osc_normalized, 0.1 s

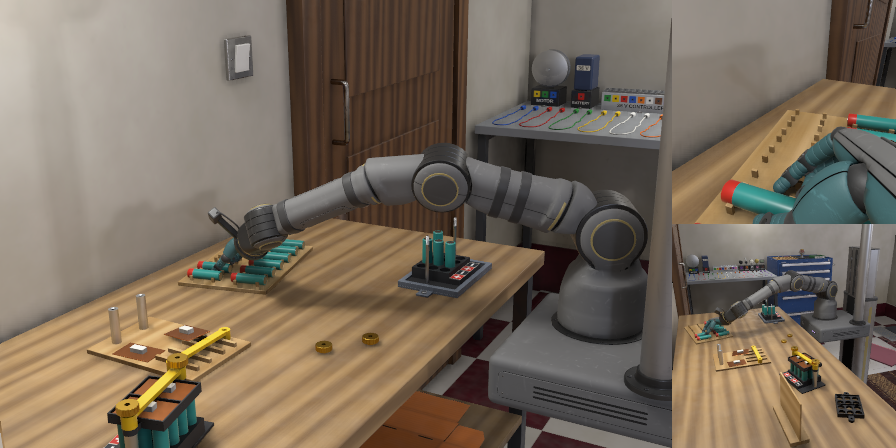R 741 103 21, 70 16 -70, 22 -97 0, 12, tips 13 22 105, 12 57 106, 5 36 62. Base. Camera -227 1263 573, 50 -81 -30, -86 -52 -3

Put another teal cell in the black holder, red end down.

[0.000, 0.000, 0.000, 0.000, 0.000, 0.000, 0.82, 0.001, 0.031, 0.000, 0.007, -0.029, 0.000, 0.000, 0.000, 0.000, 0.000, 0.000, 0.000]
